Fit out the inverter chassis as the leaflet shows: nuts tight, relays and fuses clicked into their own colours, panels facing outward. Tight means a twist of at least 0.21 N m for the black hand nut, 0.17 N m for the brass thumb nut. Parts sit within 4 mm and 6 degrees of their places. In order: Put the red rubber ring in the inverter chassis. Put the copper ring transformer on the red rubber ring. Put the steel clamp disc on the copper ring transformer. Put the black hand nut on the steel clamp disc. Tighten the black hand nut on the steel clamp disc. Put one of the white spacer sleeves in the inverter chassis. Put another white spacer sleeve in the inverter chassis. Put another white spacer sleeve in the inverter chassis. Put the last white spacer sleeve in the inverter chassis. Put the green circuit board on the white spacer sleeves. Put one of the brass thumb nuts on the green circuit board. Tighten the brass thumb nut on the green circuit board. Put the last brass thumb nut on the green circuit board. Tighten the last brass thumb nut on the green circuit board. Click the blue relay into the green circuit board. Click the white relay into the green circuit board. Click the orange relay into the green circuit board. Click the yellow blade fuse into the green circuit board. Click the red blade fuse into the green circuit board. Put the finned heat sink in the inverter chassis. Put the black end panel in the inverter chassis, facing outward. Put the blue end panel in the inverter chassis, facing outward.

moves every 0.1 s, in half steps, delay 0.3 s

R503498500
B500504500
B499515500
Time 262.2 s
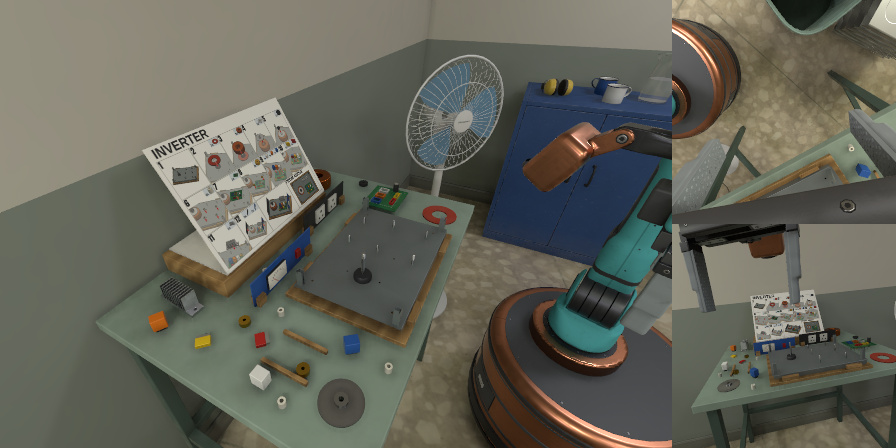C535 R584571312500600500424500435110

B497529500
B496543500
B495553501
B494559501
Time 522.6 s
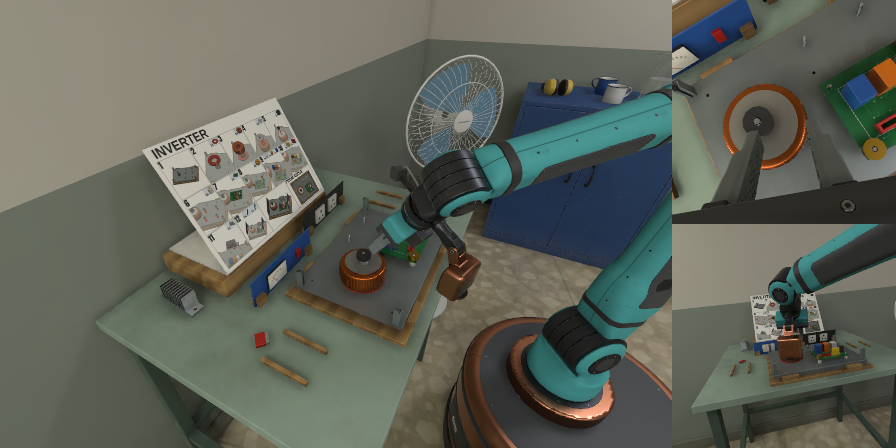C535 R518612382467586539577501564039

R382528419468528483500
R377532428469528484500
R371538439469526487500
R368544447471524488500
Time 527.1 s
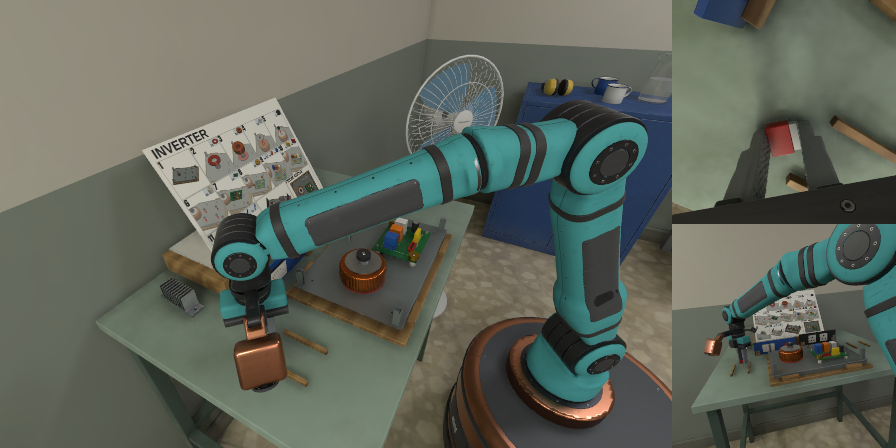C535 R462642351500600500596500527026

R541420554500566500500
R549428563500578500500
R553440570502584501500
R555452571502588501500
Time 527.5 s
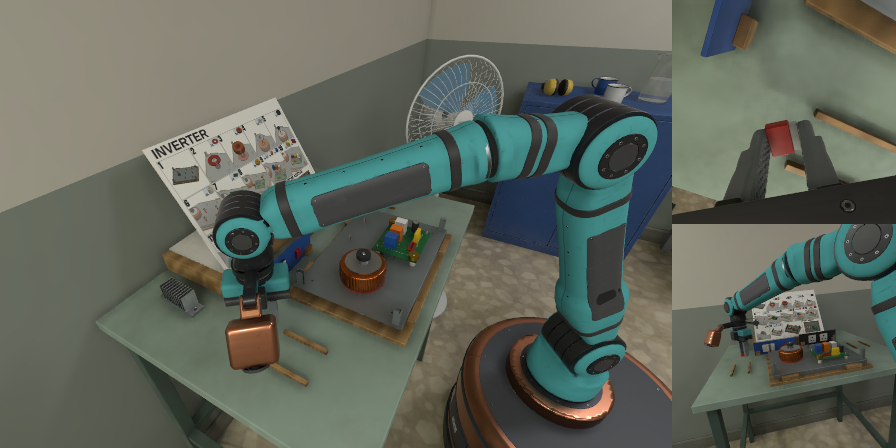C535 R466630356500600500600500506026

R555460574502588501500
R555468574500590500500
R557476575500590500500
R557484575500592500500
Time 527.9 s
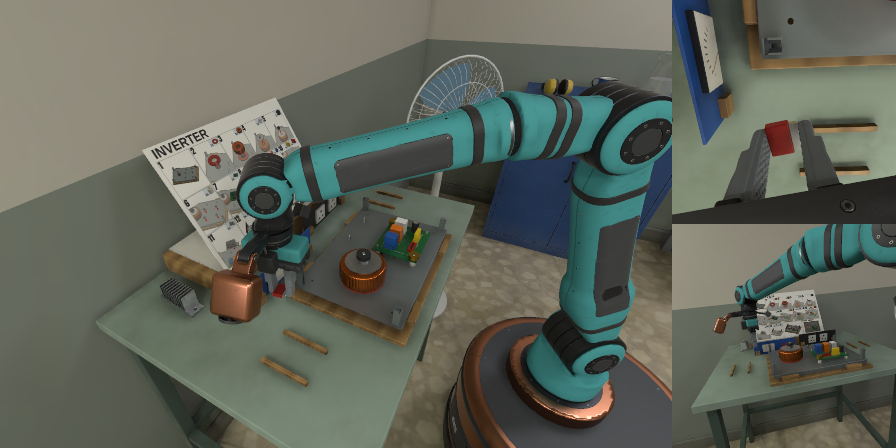C535 R474621368500600500590500457026

R557492575501590498500
R556502572501590498500
R553516570503584500500
R549530563502578501500
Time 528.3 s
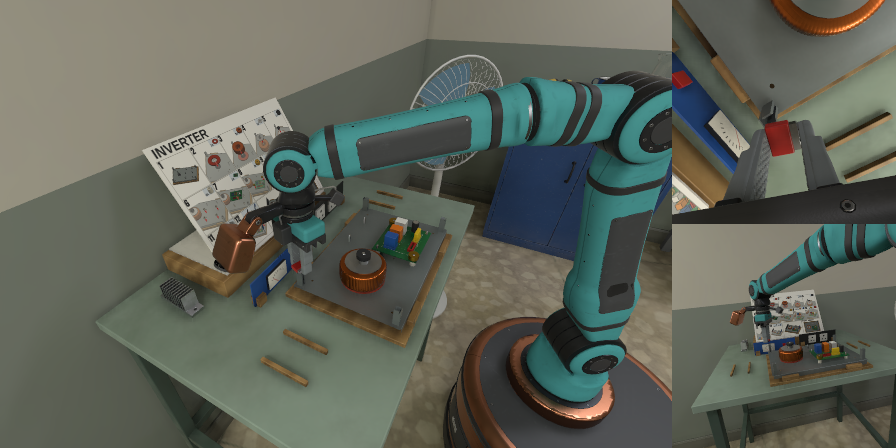C535 R483619381500600499556499417026

R539546550502562501500
R528554535500544500500
R517548520500526500500
R509538511
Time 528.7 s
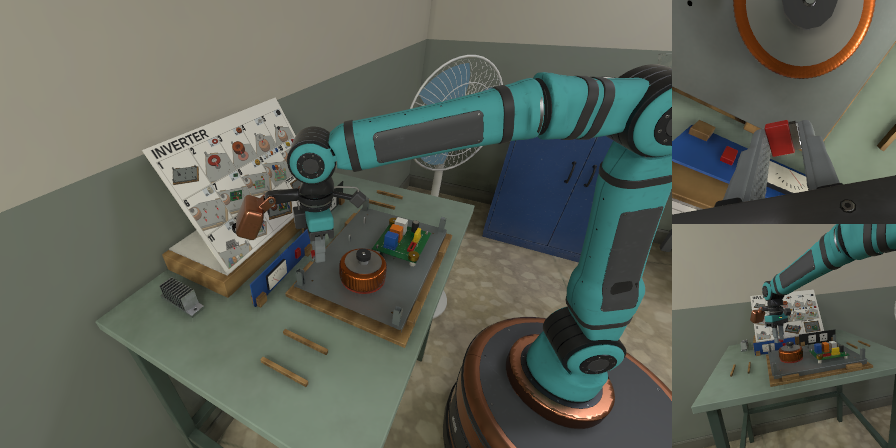C535 R491623392500600500513500401026

hold
R504508501
hold
R503498500
